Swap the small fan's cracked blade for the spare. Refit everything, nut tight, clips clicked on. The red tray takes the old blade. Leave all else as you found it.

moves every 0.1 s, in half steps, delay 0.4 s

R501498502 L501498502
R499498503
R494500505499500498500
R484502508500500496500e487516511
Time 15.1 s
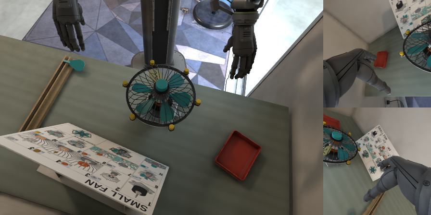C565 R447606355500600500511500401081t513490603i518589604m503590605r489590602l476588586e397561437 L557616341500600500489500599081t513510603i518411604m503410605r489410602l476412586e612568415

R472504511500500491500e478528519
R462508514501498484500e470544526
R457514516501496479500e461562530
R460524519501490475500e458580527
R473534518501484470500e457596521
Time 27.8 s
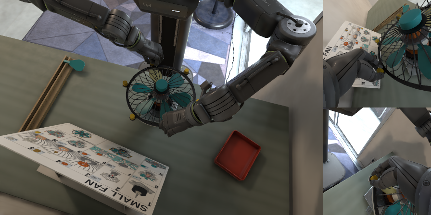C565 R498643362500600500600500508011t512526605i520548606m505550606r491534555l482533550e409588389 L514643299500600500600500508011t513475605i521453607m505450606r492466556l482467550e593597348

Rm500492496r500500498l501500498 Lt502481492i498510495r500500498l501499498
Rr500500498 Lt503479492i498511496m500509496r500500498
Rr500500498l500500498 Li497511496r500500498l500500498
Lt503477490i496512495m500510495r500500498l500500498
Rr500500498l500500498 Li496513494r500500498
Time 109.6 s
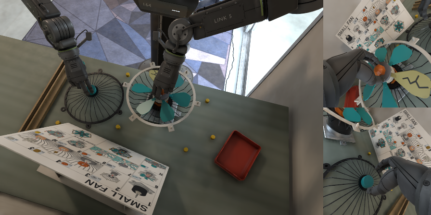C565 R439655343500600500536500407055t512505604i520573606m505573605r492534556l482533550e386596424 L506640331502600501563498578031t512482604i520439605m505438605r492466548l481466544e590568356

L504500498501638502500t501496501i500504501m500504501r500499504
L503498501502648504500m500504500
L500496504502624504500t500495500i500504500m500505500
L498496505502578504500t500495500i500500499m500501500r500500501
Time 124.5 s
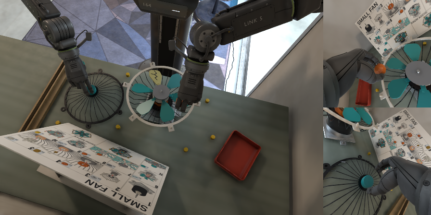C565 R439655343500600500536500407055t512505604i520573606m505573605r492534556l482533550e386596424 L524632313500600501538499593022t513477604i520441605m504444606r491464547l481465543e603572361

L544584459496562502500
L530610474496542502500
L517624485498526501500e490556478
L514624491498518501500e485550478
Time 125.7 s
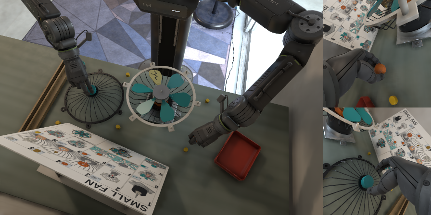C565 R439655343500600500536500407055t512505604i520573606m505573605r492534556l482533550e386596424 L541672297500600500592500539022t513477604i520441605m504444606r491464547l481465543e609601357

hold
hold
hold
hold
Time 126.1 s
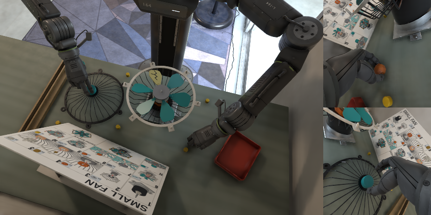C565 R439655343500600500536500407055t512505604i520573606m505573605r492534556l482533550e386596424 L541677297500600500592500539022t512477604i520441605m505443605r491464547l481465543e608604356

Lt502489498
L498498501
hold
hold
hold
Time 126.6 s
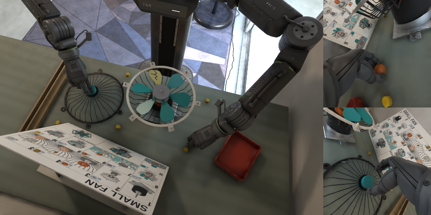C565 R439655343500600500536500407055t512505604i520573606m505573605r492534556l482533550e386596424 L541677298500600500592500539022t512477604i520442605m506443605r491464547l481465543e608604356

Lt501491498i499505499m500504499
Lt500497500i500502500m500502500
Lt500501500i500499500m500499500
Lt500501500i500499500m500499500
Lt500501500i500498500m500498500
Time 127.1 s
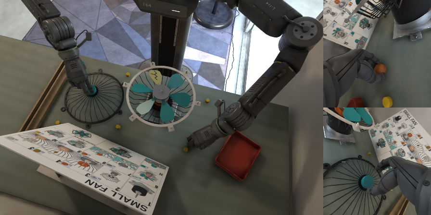C565 R439655343500600500536500407055t512505604i520573606m505573605r492534556l482533550e386596424 L540677297500600500592500539022t512478604i520441605m506443605r491464547l481465543e608604356

Lt500502500i500497500m500497500
Lt500506500i500495500m500494500r500500501l500500501
Lt500510500i500490500m500490500r500502503l500501503
Li499493500r500501503l501502504
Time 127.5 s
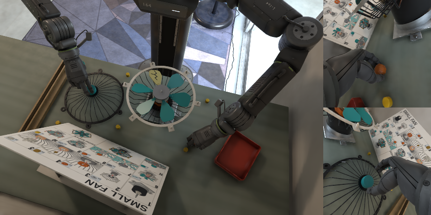C565 R439655343500600500536500407055t512505604i520573606m505573605r492534556l482533550e386596424 L540677297500600500592500539026t512479605i521440605m506442606r491464547l481465543e608604356

Li499497500r500501505
Ll500500502
Ll500500501
Lr500500502l500500501
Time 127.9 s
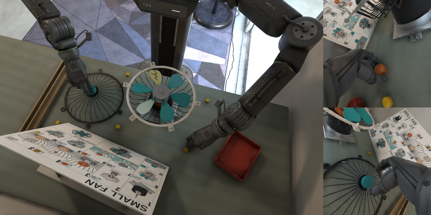C565 R439655343500600500536500407055t512505604i520573606m505573605r492534556l482533550e386596424 L540677297500600500592500539040t512486605i521433605m506434606r491465549l481465545e608604356

L499484503l500500501
L499464503t500502500i500498500m500498500
L500434504t500508500i500492500m500493500r500500501l501500501e508468507
L500408504t500512500i500488500m500488500l501500501e509456509
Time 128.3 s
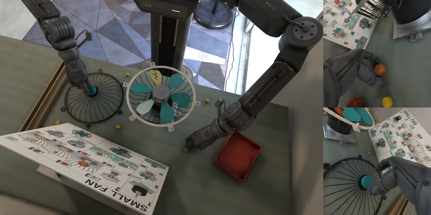C565 R439655343500600500536500407055t512505604i520573606m505573605r492534556l482533550e386596424 L540677297500600500592500539046t512490605i520431605m506431606r491465553l481466548e608604356

L498386505
L496372506r500501501l500501501
L493366508
L489366514500502500500e503452512
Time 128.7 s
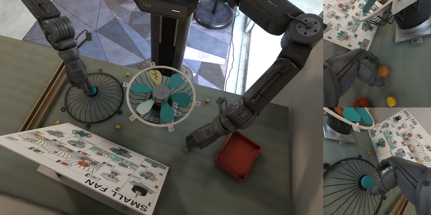C565 R439655343500600500536500407055t512505604i520573606m505573605r492534556l482533550e386596424 L540669298500600500592500538059t512496605i520424605m506425606r491466555l482466549e609600357

L469384533500504500500e498450510
L445410556500508500500
L422444578500510500500
L410470590500512500500
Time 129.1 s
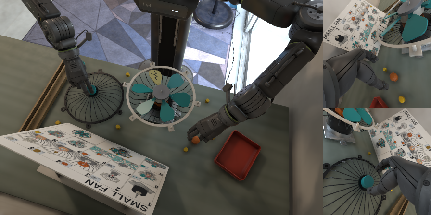C565 R439655343500600500536500407055t512505604i520573606m505573605r492534556l482533550e386596424 L539647299500600500592500538070t512502605i520420605m506419606r491466556l482467550e611592360

L404486595500512500500
L402492596502512499500e463466482
L407494592503512501500e457464481
L417494585501510502500
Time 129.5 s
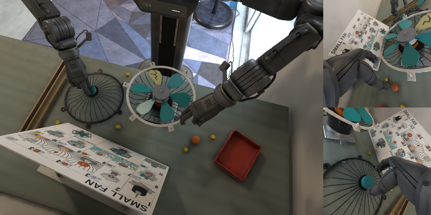C565 R439655343500600500536500407055t512505604i520573606m505573605r492534556l482533550e386596424 L528636309500600499594500534070t512502605i520419605m506419606r491466556l482467550e610585360

L435496567501508502500
L453498549501506502500
L475498530
hold
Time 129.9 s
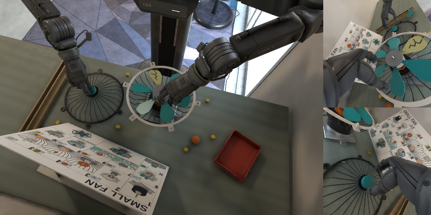C565 R439655343500600500536500407055t512505604i520573606m505573605r492534556l482533550e386596424 L514635322500600499596500528070t512502605i520419605m506419606r491466556l482467550e605581358

L496498506
hold
hold
hold
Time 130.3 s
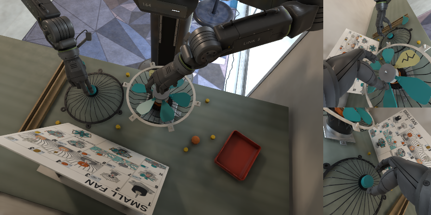C565 R439655343500600500536500407055t512505604i520573606m505573605r492534556l482533550e386596424 L507634330500600500597500525070t512502605i520419605m506419606r491466556l482467550e600578356

hold
L501512502
L501526502
L501536502
L501538502
L501534502e492506493
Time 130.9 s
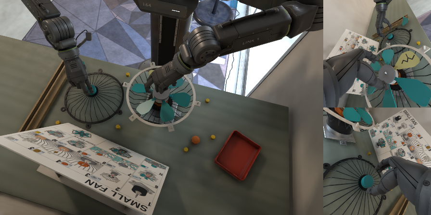C565 R439655343500600500536500407055t512505604i520573606m505573605r492534556l482533550e386596424 L506634330500600500597500525070t512502605i520419605m506419606r491466556l482467550e599578356

L501530502
L501520502
hold
hold
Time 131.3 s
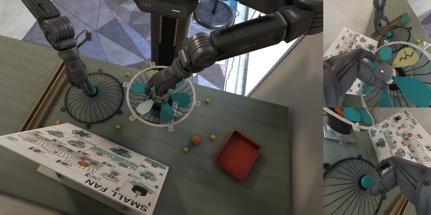C565 R439655343500600500536500407055t512505604i520573606m505573605r492534556l482533550e386596424 L506641330500600500597500525070t512502605i520419605m506419606r491466556l482467550e599580355

Lt501499500i500503500m500502500
Lt501496500i500505500m500504500
Li500505500
Lt500497500i500505500m500504500
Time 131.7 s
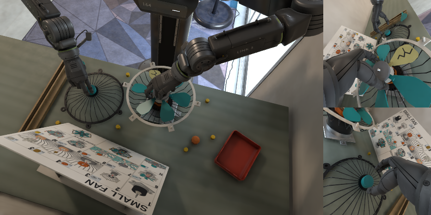C565 R439655343500600500536500407055t512505604i520573606m505573605r492534556l482533550e386596424 L506643330500600500597500525070t512502605i520420605m506419606r491466556l482467550e598580354

Lt500497500i500505500m500504500
Lt500497500i500505500m500505500
Lt500497500i500505500m500505500
Lt500497500i500505500m500505500
Lt500497500i501500500m500505500
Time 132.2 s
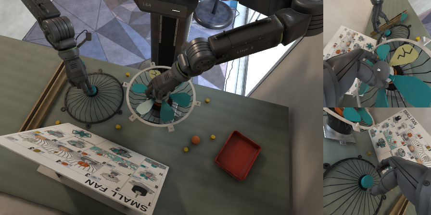C565 R439655343500600500536500407055t512505604i520573606m505573605r492534556l482533550e386596424 L506643330500600500597500525061t513498605i520426605m506423606r491466556l482467550e598580354

Lt500500499i500499500m500506500
Lt500502500m500506500
Lt500498500i499503500m500502499
Lt500491500i500505500m500504498r500500498l501500499
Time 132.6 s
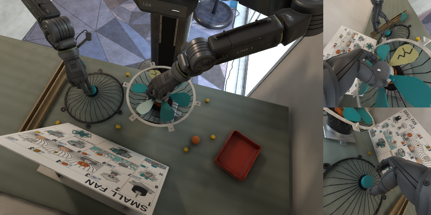C565 R439655343500600500536500407055t512505604i520573606m505573605r492534556l482533550e386596424 L506643330500600500597500525053t513495605i520430605m506430606r491466556l482467550e598580354

Lt500492500l501500498
Lt500491500i500505500m500505499r500500497
Lt500490500i499506500m499507499l501500498
Lt501489499i499507499r500500498l501500498
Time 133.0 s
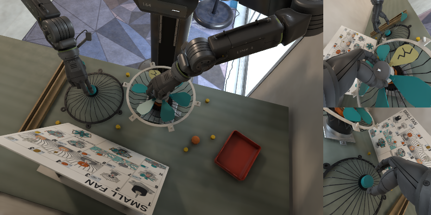C565 R439655343500600500536500407055t512505604i520573606m505573605r492534556l482533550e386596424 L506643330500600500597500525051t513495605i520430605m506432605r491466555l482467550e598580354

Lt501487499i499508499m500508499r500500498
Lt501486499r500500498l500500498
hold
Lr500500498l500500498
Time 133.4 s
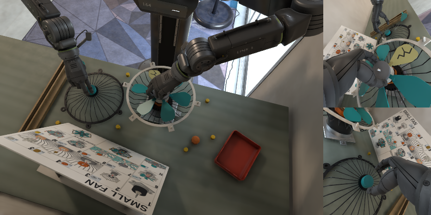C565 R439655343500600500536500407055t512505604i520573606m505573605r492534556l482533550e386596424 L506643330500600500597500525050t513494605i520430605m505432605r491467553l483467547e598580354

L502496504
L502494504
L502490504r500499498l500499499
L503488501
L503478501
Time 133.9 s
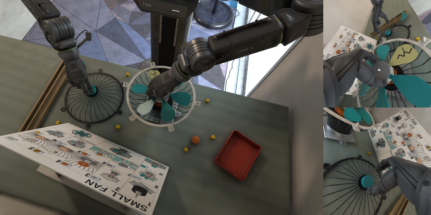C565 R439655343500600500536500407055t512505604i520573606m505573605r492534556l482533550e386596424 L506643330500600500597500525050t513494604i520431605m506432605r492467550l482467545e598580354

L504464503
L520454499500494500500
L548452490500486500500
L582462481500476500500
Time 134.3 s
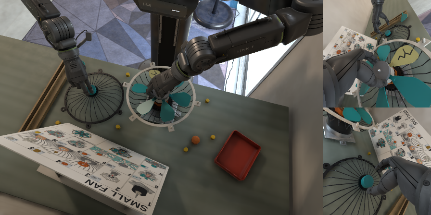C565 R439655343500600500536500407055t512505604i520573606m505573605r492534556l482533550e386596424 L506642330500600500597500525049t513494604i520431605m506432605r492466548l482466544e599579355

L611482473500468500500e579512557
L627498468500462500500e587526565
L635508466500460500500
L636512465500458500500e585562570
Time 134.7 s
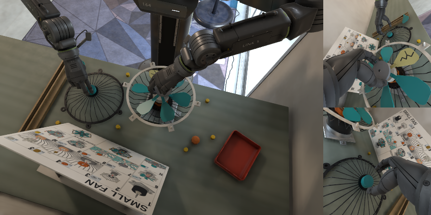C565 R439655343500600500537500407055t512505604i520573606m505573605r492534556l482533550e386596424 L510635329500600500596500530049t513494604i520431605m506433605r492466548l482466544e604579359

L639516466499458498500
L625536469501462497500
L600568476501470497500
L566602484501480497500
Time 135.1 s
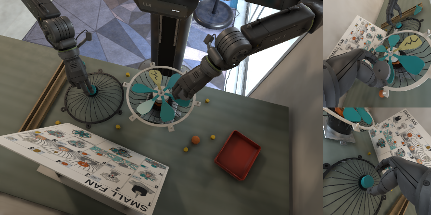C565 R439655343500600500537500407055t512505604i520573606m505573605r492534556l482533550e386596424 L530634324499600500587501549049t513494604i520431605m506433605r492466548l482466544e619585370

L536624492
L518630496499494498500e501540493
L509628500
L505612502
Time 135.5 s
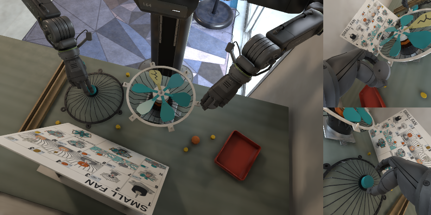C565 R439655344500600500537500407055t512505604i520573606m505573605r492534556l482533550e386596424 L550641319499600500576501566049t513494604i520431605m506433605r492466548l482466544e628595379

L504594503
L502574504
L501560502
Re501498497 L499542503e493518490
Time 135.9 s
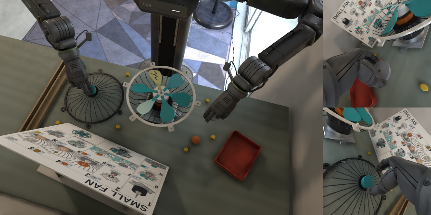C565 R439655343500600500536500407055t512505604i520573606m505573605r492534556l482533550e386596424 L553663317500600500573500568049t513494604i520431605m506433605r492466548l482466544e627601377

hold
L501508502
hold
hold
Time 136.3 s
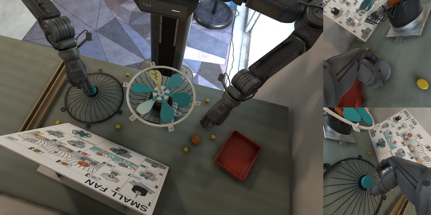C565 R439655343500600500536500407055t512505604i520573606m505573605r492534556l482533550e386596424 L554676317500600500573500568049t513494604i520431605m506433605r492466548l482466544e626603375

hold
Lt501493500i500504500m499504500
Lt500499500i499500500m499500500
Lt500501500i500499500m500499500
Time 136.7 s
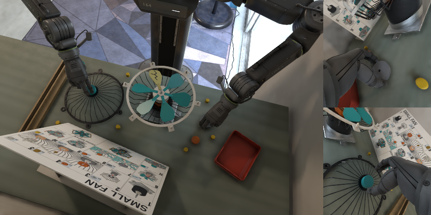C565 R439655343500600500536500407055t512505604i520573606m505573605r492534556l482533550e386596424 L553677317500600500573500568049t513494604i520431605m506433605r492466548l482466544e626605375

Lt500501500i500498500m500498500
Lt500502500i500498500m501497500
Lt500502500i500497500m500496500
Lt500508500i500491500m500487500r500500502l500500501
Li500490500m500483500r500499504
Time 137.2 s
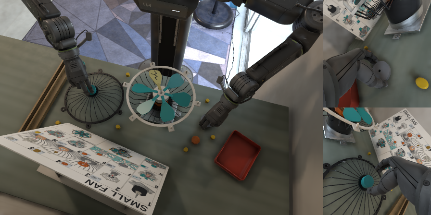C565 R439655343500600500536500407055t512505604i520573606m505573605r492534556l482533550e386596424 L554677317500600500573500568053t513496604i520430605m506432605r492466548l482466544e626605375

Lt500505500m500483499r500500504l500501504
Lt500501500m499488499l500500503
L499492503m499496500r500500502l500500502
L499480503t500499500m500504501r500500502l500500501
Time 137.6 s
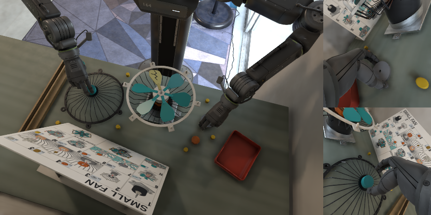C565 R439655343500600500537500407055t512505604i520573606m505573605r492534556l482533550e386596424 L554677317500600500573500568068t513503604i520421605m506422605r492466550l482466544e626605375

L499464503m500507501l500500501
L501450502r500500502
L499446503l501500501
L501452502l501501502
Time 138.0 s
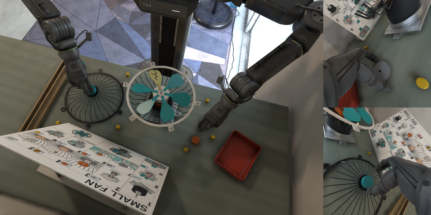C565 R439655343500600500536500407055t512505604i520573606m505573605r492534556l482533550e386596424 L554676317500600500573500568076t513504604i519418605m505412605r492466553l481467547e626604375

L501464502l500500501
Ll500500501
hold
hold
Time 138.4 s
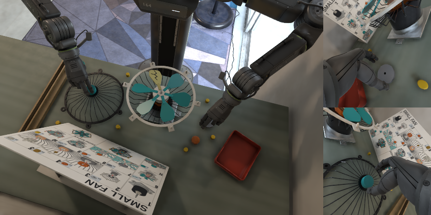C565 R439655343500600500536500407055t512505604i520573606m505573605r492534556l482533550e386596424 L553669317500600500573500568072t513503604i519418605m505418605r492466555l482467549e627603377

hold
hold
Lt500501500i499499500m500505499
Lt500503500i497496500m499523493
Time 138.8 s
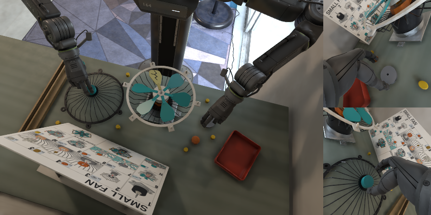C565 R439655343500600500536500407055t512505604i520573606m505573605r492534556l482533550e386596424 L554666318500600500573500568072t513503604i519418605m505418605r492466555l482467550e628603378

Lt500506499i495494499m499540476
Lt500506499i494495499m500538462
Li496497499
Lm501507480
Lt500501500m501502494
Lm500500496
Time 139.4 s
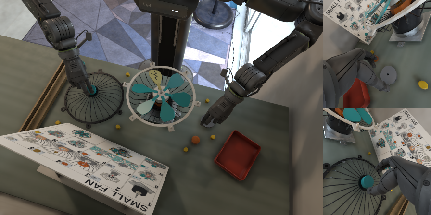C565 R439655343500600500536500407055t512505604i520573606m505573605r492534556l482533550e386596424 L554666318500600500573500568061t513508604i515413604m504457583r492466555l482467550e628603378

L499496503t500498501i500502501m500500498
L499482503t500492501i500508501
L496464502t500489498i500511496
L496436502t500488494i500512492
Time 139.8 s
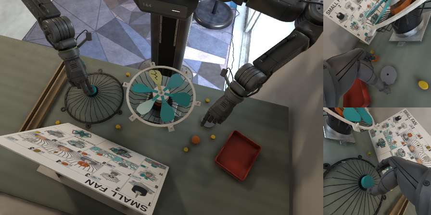C565 R439655343500600500536500407055t512505604i520573606m505573605r492534556l482533550e386596424 L554666318500600500573500568061t512511603i513411604m505464564r492466555l482467550e628603378

L495414504i500512487
L495392504500502500500i500510490
L488382508500504500500i501510494
L466388517498510496500t499505490i501509498e488468484
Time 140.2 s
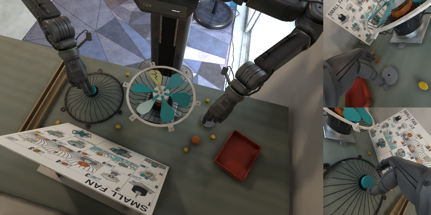C565 R439655343500600500536500407055t512505604i520573606m505573605r492534556l482533550e386596424 L553662318500600500573500568044t512500602i513424601m505464563r492466555l482467550e628602379

L438406528497516495500t499500488i501505500e475460466
L410434539497522493500t500493491i500505500e463452451
L391460546494526492500t501489494i501504500
L382478550494530492500t501490497
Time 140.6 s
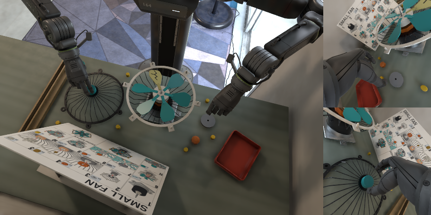C565 R439655343500600500536500407055t512505604i520573606m505573605r492534556l482533550e386596424 L551643318500600499574500567031t513494600i514437591m505464562r492466555l482467550e628599379

L377486553494530492500t500495499i500502500
L377492553494530492500t500498500
L379498552494530492500t500499500e406456430
L390510549495528494500t501496500e408464438
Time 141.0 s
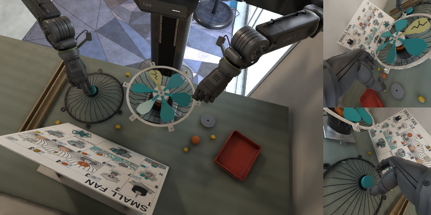C565 R439655343500600500536500407055t512505604i520573606m505573605r492534556l482533550e386596424 L535635325505600496583498556019t514485591i515442591m505464562r492466555l482467550e621591370

L405520542495524494500t500498500i500501500e415472448
L427524533496518497500t500497499i500503499m500500499
L447520523497514499500t500499500i500500501m500499500
L471512514t500498499i500502499m500499500
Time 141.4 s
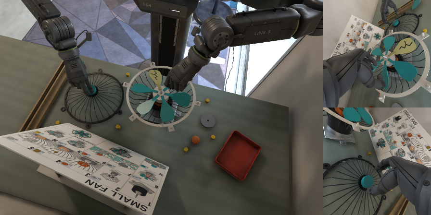C565 R439655343500600500536500407055t512505604i520573606m505573605r492534556l482533550e386596424 L515634333509599492591495541016t514482591i514443591m505464562r492466555l482467550e606584358

L488504508498504501500t500499500i500499500m500500501
Li500499500
hold
hold
